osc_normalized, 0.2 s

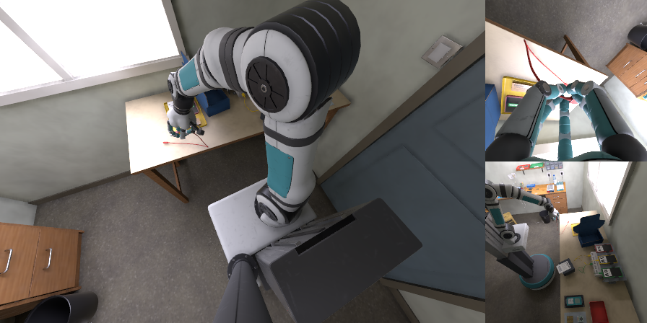R 505 203 1047, 16 30 -94, 47 82 34, 14, tips 0 -12 146, 12 -4 146, 13 11 148, -12 11 147, -12 -3 147. Base. Camera -1 159 1610, 42 -21 -89, -44 -90 0

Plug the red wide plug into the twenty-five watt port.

[-0.001, 0.003, 0.001, 0.000, 0.000, 0.000, 1.00, 0.000, 0.000, 0.000, 0.000, 0.000, 0.000, 0.000, 0.000, 0.000, 0.000, 0.000, 0.000, 0.000, 0.000, 0.000, 0.000, 0.000, 0.000]
